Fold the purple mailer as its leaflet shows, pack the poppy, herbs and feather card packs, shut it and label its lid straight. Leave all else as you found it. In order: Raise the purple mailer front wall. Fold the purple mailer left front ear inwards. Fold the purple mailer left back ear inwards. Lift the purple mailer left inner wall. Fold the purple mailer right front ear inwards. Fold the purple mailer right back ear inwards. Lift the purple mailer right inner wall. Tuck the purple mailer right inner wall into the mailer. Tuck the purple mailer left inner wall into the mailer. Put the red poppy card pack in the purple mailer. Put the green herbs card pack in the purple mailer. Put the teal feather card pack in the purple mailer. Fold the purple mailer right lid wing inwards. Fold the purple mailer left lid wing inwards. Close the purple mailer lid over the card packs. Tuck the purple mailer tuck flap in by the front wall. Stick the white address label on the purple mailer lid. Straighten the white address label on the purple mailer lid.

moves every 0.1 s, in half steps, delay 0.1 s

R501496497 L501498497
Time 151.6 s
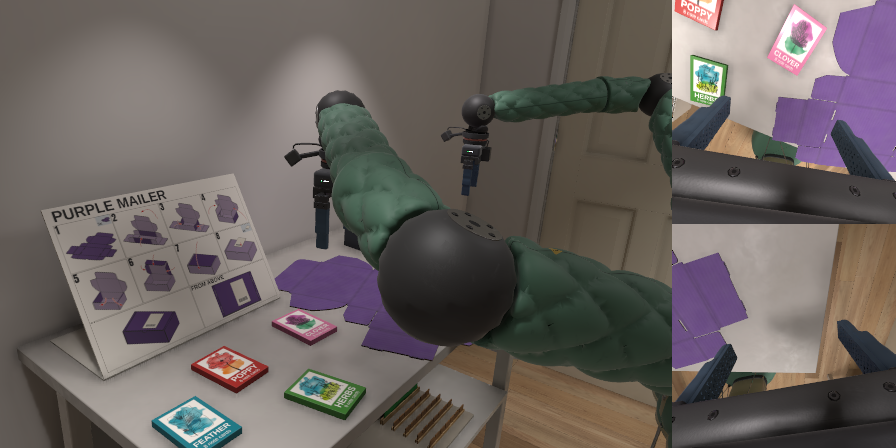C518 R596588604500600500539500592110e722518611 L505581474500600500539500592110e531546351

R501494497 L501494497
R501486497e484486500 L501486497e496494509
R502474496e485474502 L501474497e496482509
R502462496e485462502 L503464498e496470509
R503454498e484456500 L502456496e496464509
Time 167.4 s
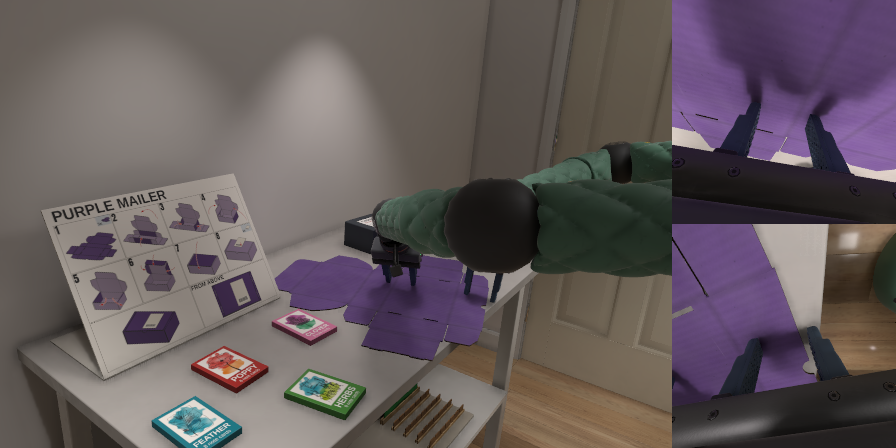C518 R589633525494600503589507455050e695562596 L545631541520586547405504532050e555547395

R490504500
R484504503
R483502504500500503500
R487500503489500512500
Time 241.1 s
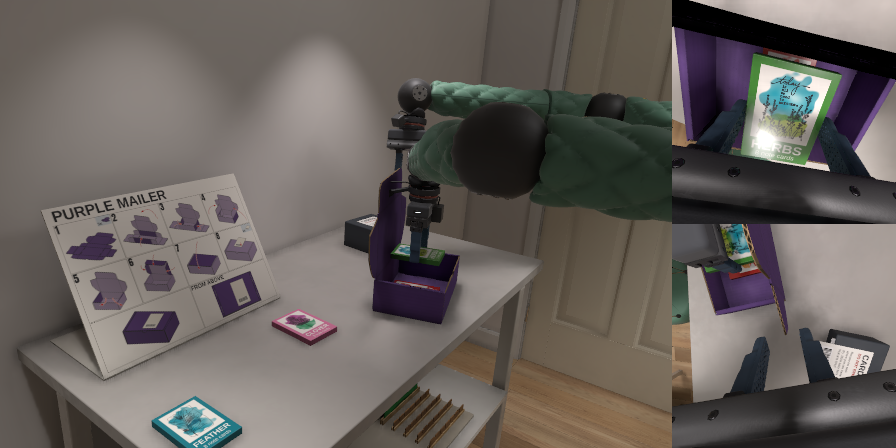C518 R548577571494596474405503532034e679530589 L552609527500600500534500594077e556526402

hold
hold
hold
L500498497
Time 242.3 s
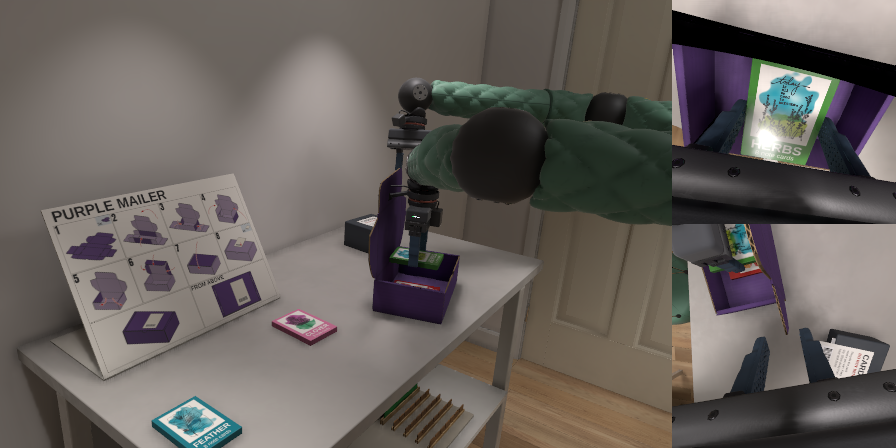C518 R548577571494596474405503532034e679530589 L552615526500600500534500594077e556529403

L500566497
L500554497
L503540497500500500518
L503520497
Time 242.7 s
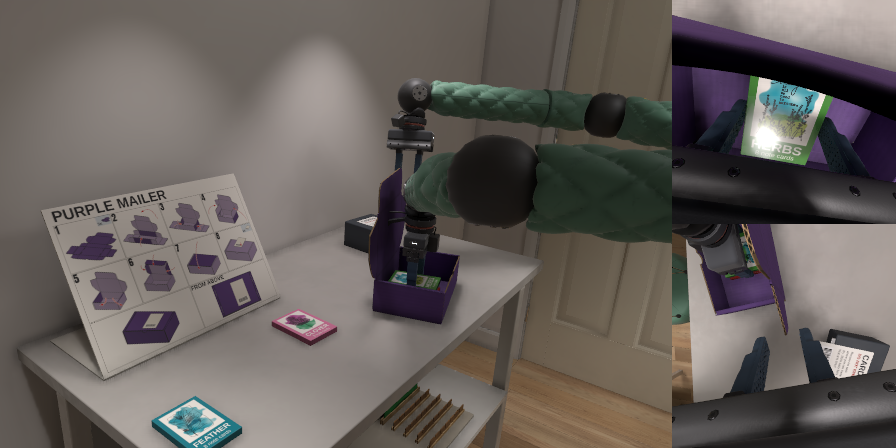C518 R548577571494596474405503532034e679530589 L551629526500600500533500594094e556536404

hold
L500496497
hold
hold
L500444497
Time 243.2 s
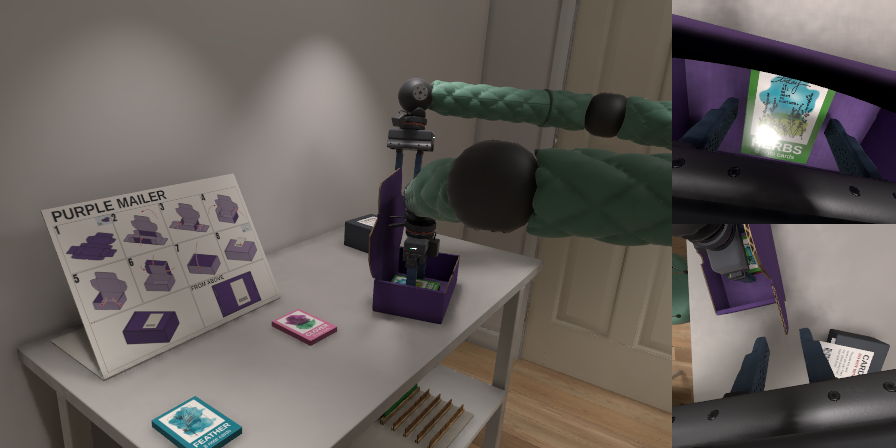C518 R548577571494596474405503532034e679530589 L551629526500600500533500594095e556537404

L498394494e502452499
L490386475503502503500e498444478
L479414450502504506503e493468457
L462450420504506507500e489486426
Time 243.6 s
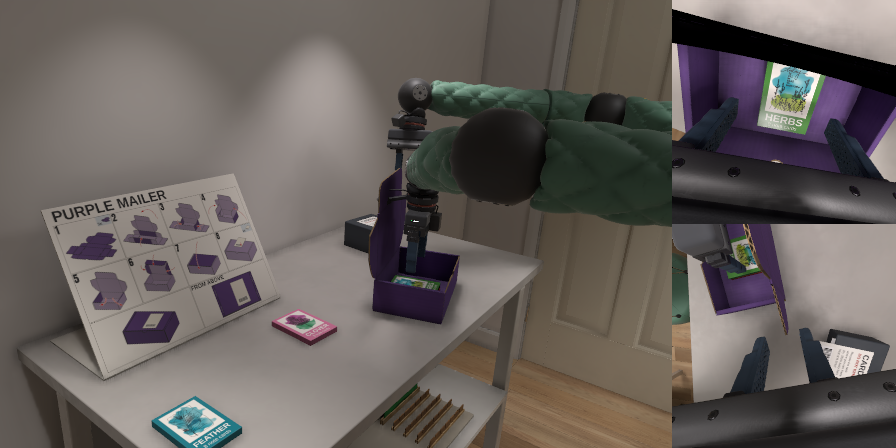C518 R548577571494596474405503532034e679529589 L549609521498600501535500594095e555525396

L448476398505508509500e488496406
L442492385506510511500e491502394
L443492384506510511500e495504393
L443490384506510511500e501504393
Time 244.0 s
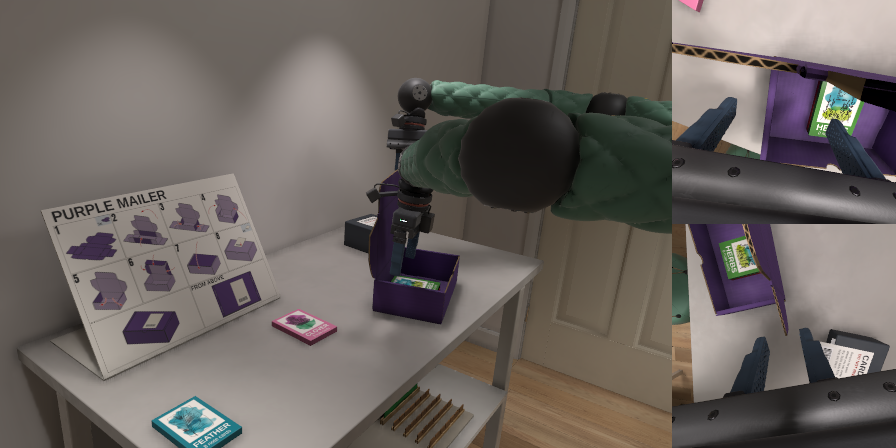C518 R547577571494596474405503532034e679530589 L536606495490599506542498591098e553522371

L442488385505510512500
L437492389505508512500
L431494394505508509500
L420498400504506507500e513514422
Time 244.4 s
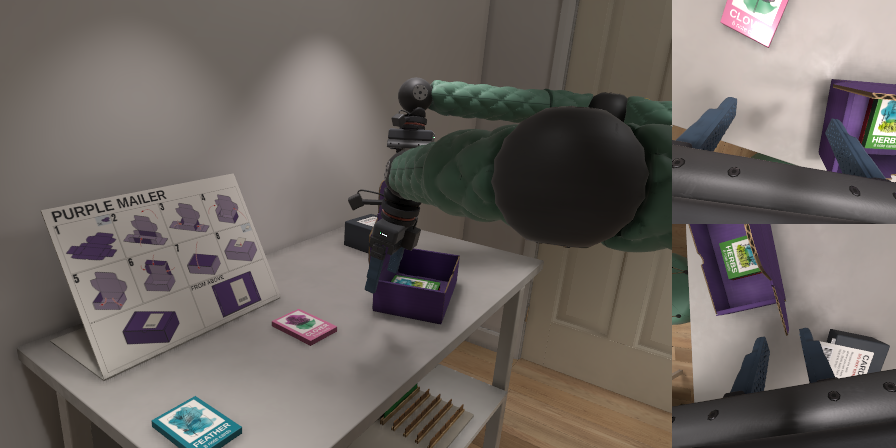C518 R548576571494596474405503532034e679530589 L521605472483598511548498588098e556523346

L414498405504506507500e514512435
L412496409502506506500
L411498407502504506500
L414498410504504507500
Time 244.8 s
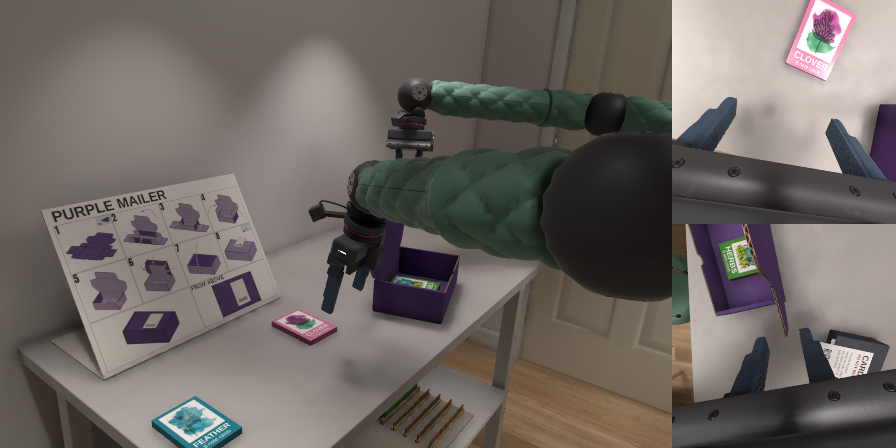C518 R547577571494596474405503532034e679530589 L504605455480597514551498586098e560526330

L411496407504504507500e514514457
L411498407504506507500e512510467
L414498410504506507500
L414496410502504509500
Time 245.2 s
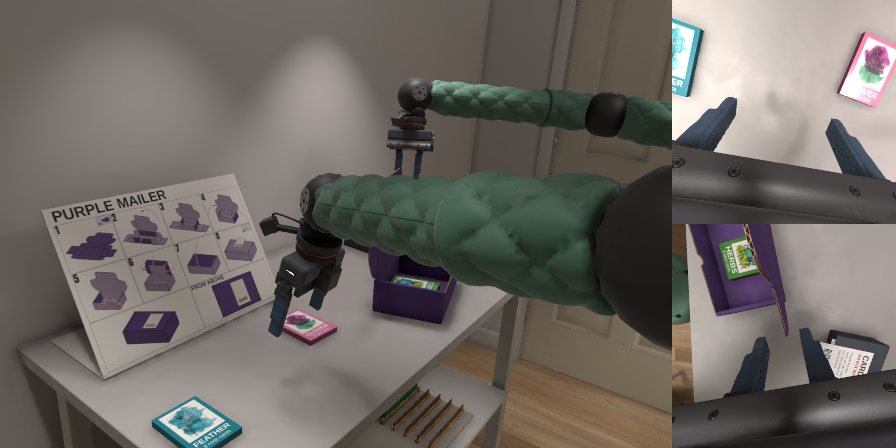C518 R547577570494596474405503532034e679530589 L484605434476595518555498584098e564528318

L414496410502504509500
L412498409502506506500
L415500409502506506500e502516496
L427508423504504507500e497514505
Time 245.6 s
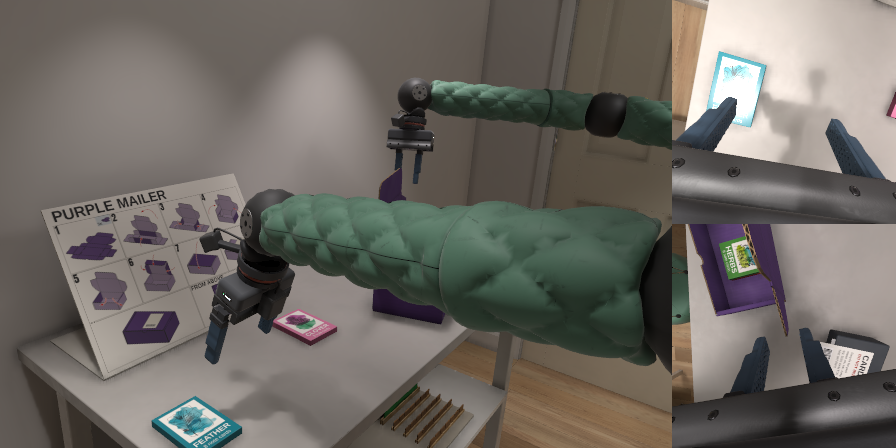C518 R547577570494596474405503532034e679530589 L465606415472594521558499581098e567531312

L441522437502502506500
L465550461
L487564485500500503500
L497546497
